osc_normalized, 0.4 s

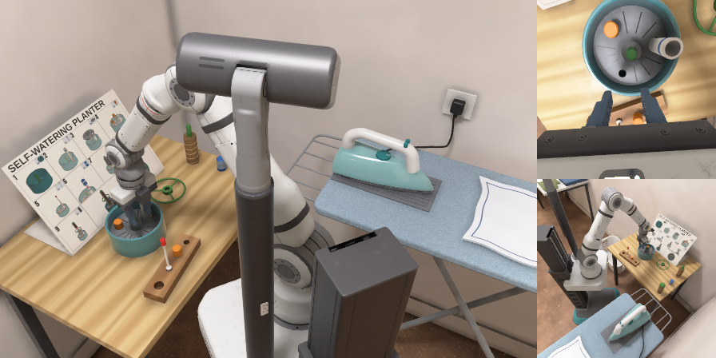R 463 268 132, 2 1 -100, 48 -88 0, 40. Base. Camera -537 329 1107, 68 -29 -67, -40 -91 -1

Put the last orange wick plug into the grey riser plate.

[-0.197, -0.157, -0.098, -0.012, 0.013, -0.434, 0.27, 0.000, 0.000, 0.000]
